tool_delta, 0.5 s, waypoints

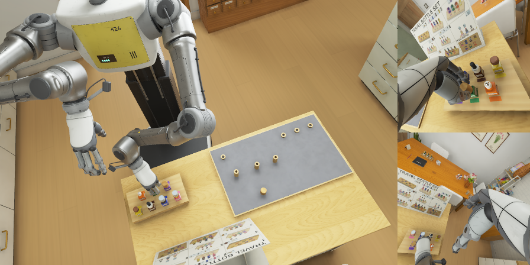R -376 706 369, 0 100 0, 5 0 -100, 104, tips 9 -10 133, 25 112 135, 7 113 135, -11 113 131. L -360 1160 413, 0 100 1, -66 0 75, 17, tips 16 -33 134, 26 -66 136, 7 -66 135, -11 -44 69. Base. Camera 1253, -11 86 50, 99 13 0

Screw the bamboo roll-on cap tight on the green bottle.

R501500500500500500500 L501499501501500609485t502483495i498510497m500507498r500499494 B500500500
